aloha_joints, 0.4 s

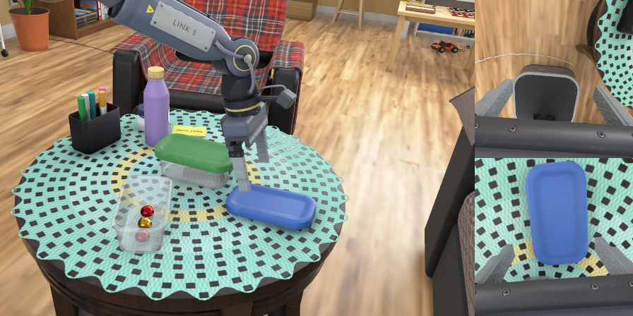R joints 29 69 -38 39 10 53 48, 521 -655 77, -1 -26 -97, -100 0 1, 110. L joints -38 43 -6 89 -15 60 42, 445 -26 280, 0 0 -100, 0 -100 0, 110. Torso joints 402. Camera -182 -844 522, 82 26 -50, 34 -94 7
[-0.661, 0.743, -0.106, 1.561, -0.255, 1.049, 0.727, 1.00, 0.512, 1.213, -0.666, 0.687, 0.170, 0.917, 0.843, 1.00, 0.402]

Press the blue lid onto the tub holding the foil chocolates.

[-0.660, 0.743, -0.106, 1.561, -0.255, 1.049, 0.727, 1.00, 0.578, 1.289, -0.698, 0.602, 0.147, 0.839, 0.860, 1.00, 0.402]
